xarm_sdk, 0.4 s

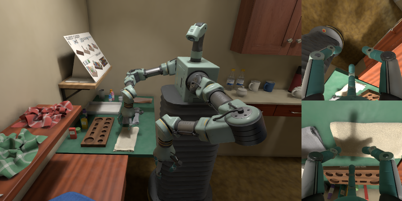R 433 3 874, 8 -8 -99, 61 79 -1, 60, tips 0 -38 147, 33 19 146, -33 19 146. L 245 417 904, 0 0 -100, 50 87 0, 60, tips 0 38 146, 33 -19 146, -33 -19 146. Base. Camera 357 964 1511, -7 -90 -43, -100 7 4
right.set_servo_cartesian([432.9, 3.4, 874.2, -179.2, 6.7, 142.3])
right.set_gripper_position(359)
right.move_thumb(0.0, -38.2, 146.8)
right.move_index(32.7, 18.8, 146.4)
right.move_middle(-32.9, 19.1, 146.4)
left.set_servo_cartesian([245.1, 416.9, 903.9, -179.9, 0.0, 150.2])
left.set_gripper_position(358)
left.move_thumb(0.0, 37.8, 146.5)
left.move_index(32.8, -18.8, 146.5)
left.move_middle(-33.1, -19.1, 146.5)
base.move(0.0, 0.0, 0.0)

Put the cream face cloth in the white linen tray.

right.set_servo_cartesian([419.1, -10.1, 870.3, -182.5, -1.2, 125.4])
right.set_gripper_position(360)
right.move_thumb(0.0, -38.3, 146.8)
right.move_index(32.4, 19.1, 146.3)
right.move_middle(-33.0, 19.2, 146.3)
left.set_servo_cartesian([245.3, 417.1, 904.1, -179.9, 0.0, 150.2])
left.move_thumb(0.0, 37.9, 146.4)
left.move_index(32.8, -18.9, 146.4)
left.move_middle(-33.2, -19.2, 146.4)
base.move(0.1, 0.0, 0.0)
